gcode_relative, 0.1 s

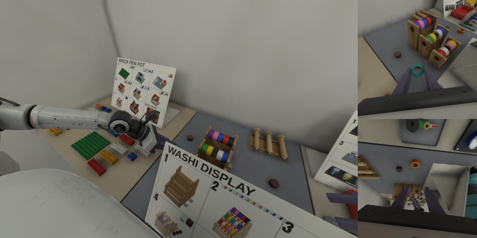R 419 -254 155, -5 71 -71, -100 2 8, 50. L 420 227 71, 46 -51 -73, -62 -77 15, 41. Base. Camera 143 44 515, 67 39 -63, 51 -86 0

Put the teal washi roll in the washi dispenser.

T2 G91 G1 X3.6 Y-9.6 Z14.4 A-3.3 B5.9 C5.0 S37.6
